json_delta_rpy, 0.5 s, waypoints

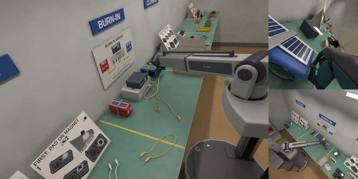R 555 -577 32, -3 -3 -100, -28 -96 3, 0, tips 17 37 104, 19 58 104, 7 32 70, -8 29 64, -17 31 56. Base. Camera 375 702 785, 29 -76 -58, -96 -25 -15

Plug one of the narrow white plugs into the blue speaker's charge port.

{"arm": {"position": {"x": 5.1, "y": -1.1, "z": 0.2}, "rotation": {"roll": 0.3, "pitch": -0.5, "yaw": 0.0}, "thumb": {"thumb_x": 2.4, "thumb_y": 15.7, "thumb_z": -10.8}, "index": {"index_x": 3.6, "index_y": -17.4, "index_z": -12.5}, "middle": {"middle_x": 0.0, "middle_y": 0.0, "middle_z": -0.1}, "ring": {"ring_x": 0.1, "ring_y": 0.4, "ring_z": -1.4}, "little": {"little_x": 0.4, "little_y": -0.4, "little_z": 1.5}}, "base": {"forward": -0.1, "left": 0.0, "turn_left": 0.0}}
